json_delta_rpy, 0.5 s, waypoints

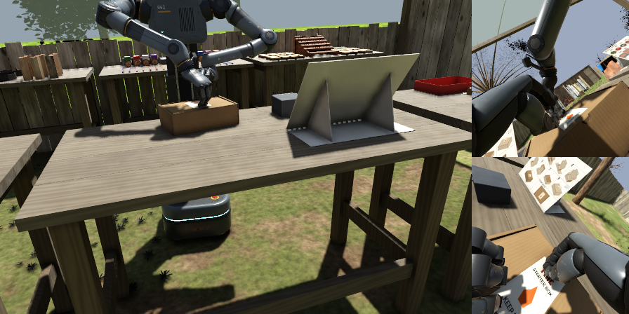R 597 89 950, -13 2 -99, 70 71 -8, 0, tips 16 41 123, 24 48 124, 6 48 122, -13 50 120. L 487 80 980, 80 -14 -58, -57 11 -81, 21, tips 17 -27 122, 25 -64 124, 6 -65 124, -14 -66 121. Base. Camera 1876 61 1249, -91 10 -39, 13 99 -4

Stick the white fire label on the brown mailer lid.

{"right": {"position": {"x": 0.3, "y": -3.7, "z": -13.8}, "rotation": {"roll": -0.5, "pitch": 0.7, "yaw": -0.1}, "thumb": {"thumb_x": 3.6, "thumb_y": 17.0, "thumb_z": -7.2}, "index": {"index_x": -0.7, "index_y": -7.9, "index_z": -4.1}, "middle": {"middle_x": 0.0, "middle_y": -1.2, "middle_z": 0.0}, "ring": {"ring_x": -0.3, "ring_y": 1.8, "ring_z": 1.0}}, "left": {"position": {"x": 16.1, "y": 48.1, "z": -25.7}, "rotation": {"roll": 0.6, "pitch": 6.2, "yaw": -5.0}, "thumb": {"thumb_x": -0.1, "thumb_y": -0.6, "thumb_z": 1.4}, "index": {"index_x": 0.0, "index_y": -1.5, "index_z": 0.8}, "middle": {"middle_x": 0.0, "middle_y": -0.7, "middle_z": 0.3}, "ring": {"ring_x": -0.2, "ring_y": -0.4, "ring_z": 0.0}}}
